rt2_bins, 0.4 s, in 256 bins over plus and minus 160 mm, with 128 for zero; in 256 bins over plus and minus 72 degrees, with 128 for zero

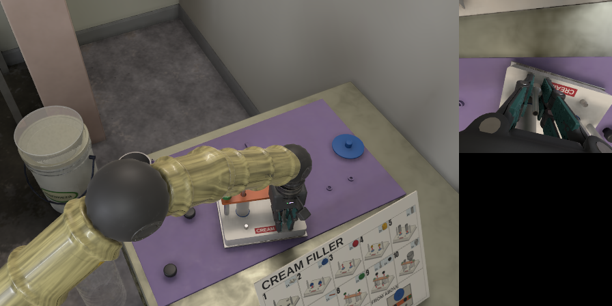R 871 -362 61, 0 0 -100, -81 58 0, 17. Base. Camera 306 -736 1132, 45 45 -77, 71 -70 0

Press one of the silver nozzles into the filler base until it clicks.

0 127 128 130 128 128 128 188 128 128 128
